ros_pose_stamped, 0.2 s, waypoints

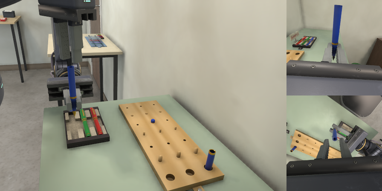R 372 -193 249, 1 0 -100, -58 81 0, 26. L 370 -197 135, 0 -100 0, -100 0 -1, 10. Base. Camera 347 -657 374, 35 83 -43, 93 -36 6
right_pose: {position: {x: 0.3723, y: -0.1935, z: 0.2486}, orientation: {x: -0.305, y: 0.952, z: -0.002, w: 0.002}}
right_gripper: {position: 0.0261}
left_pose: {position: {x: 0.3700, y: -0.1970, z: 0.1354}, orientation: {x: 0.498, y: -0.502, z: 0.500, w: 0.500}}
left_gripper: {position: 0.0100}
base: {forward: 0.0000, left: 0.0000, turn_left: 0.000}

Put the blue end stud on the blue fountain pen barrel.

right_pose: {position: {x: 0.3909, y: -0.1889, z: 0.2639}, orientation: {x: -0.403, y: 0.915, z: 0.000, w: -0.002}}
left_pose: {position: {x: 0.3704, y: -0.1970, z: 0.1353}, orientation: {x: 0.498, y: -0.502, z: 0.500, w: 0.500}}
left_gripper: {position: 0.0001}
base: {forward: -0.0002, left: -0.0002, turn_left: 0.000}
